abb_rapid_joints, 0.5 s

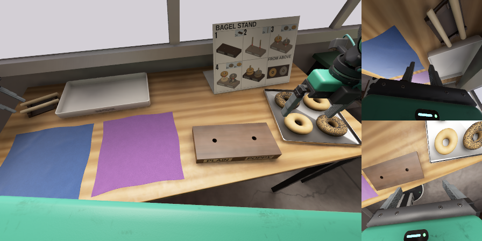R joints 103 73 -85 129 -76 101 -123, 418 -333 215, 0 0 -100, 0 -100 0, 110. L joints 37 84 -32 77 115 -94 63, 492 624 120, 6 -51 -86, 94 -26 22, 38. Torso joints 557. Base. Camera 128 4 540, 60 3 -80, 4 -100 0
T_ROB_R: MoveAbsJ [102.8,73.2,-85.0,128.7,-76.3,100.9,-123.0], vmax, fine, tool0;
T_ROB_R: g_MoveTo 110.0;
T_ROB_L: MoveAbsJ [36.7,83.5,-32.4,76.5,115.0,-94.4,63.5], vmax, fine, tool0;
T_ROB_L: g_MoveTo 37.8;
Set_torso [556.7];
Set_base [0.0,0.0,0.0];

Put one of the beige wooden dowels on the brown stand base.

T_ROB_R: MoveAbsJ [102.8,73.1,-85.0,128.6,-76.2,101.0,-122.9], vmax, fine, tool0;
T_ROB_L: MoveAbsJ [36.9,76.2,-31.6,61.0,119.5,-86.2,87.7], vmax, fine, tool0;
Set_base [-0.1,-0.1,0.0];
